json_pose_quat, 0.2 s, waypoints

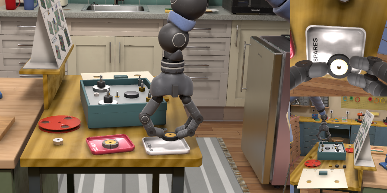R 507 252 41, 0 0 -100, -95 -32 0, 32, tips 0 -29 158, 15 27 160, -15 26 160. Base. Camera 355 1443 512, 18 -94 -29, -98 -19 2
{"arm": {"position": [0.507, 0.252, 0.041], "rotation": [0.001, 0.813, -0.582, -0.001], "gripper": 0.032, "thumb": [0.000, -0.029, 0.158], "index": [0.015, 0.027, 0.160], "middle": [-0.015, 0.026, 0.160]}, "base": [0.000, 0.000, 0.000]}

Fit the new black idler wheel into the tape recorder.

{"arm": {"position": [0.508, 0.250, 0.084], "rotation": [0.001, 0.776, -0.631, -0.002], "gripper": 0.018, "thumb": [0.000, -0.023, 0.156], "index": [0.015, 0.022, 0.158], "middle": [-0.015, 0.021, 0.158]}}
